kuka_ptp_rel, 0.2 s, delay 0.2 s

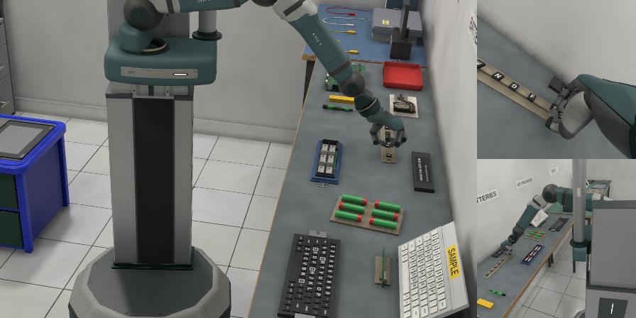R joints -82 69 71 -1 10, 141 711 27, -9 8 -99, 27 96 5, 4, tips 18 33 107, 18 58 108, 6 44 66. Torso joints 724. Base. Camera 1918 196 922, -88 4 -47, 2 100 4

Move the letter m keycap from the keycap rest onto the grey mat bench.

PTP_REL {A1 3.70, A2 -4.27, A3 7.65, A4 -3.20, A5 2.69}
GRIP(0.0)
